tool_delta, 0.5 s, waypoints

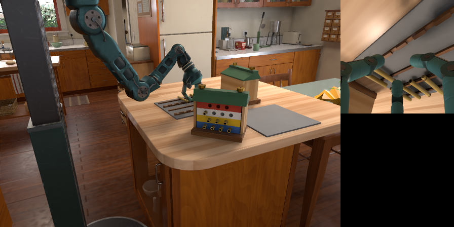R 117 378 1182, 17 95 26, -71 -6 70, 43, tips 0 -30 152, 26 15 152, -26 15 152. Base. Camera 1377, -1 37 93, 100 3 0

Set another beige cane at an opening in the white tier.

R400502549489515477501t500500500i500500500m500500499 B500500500
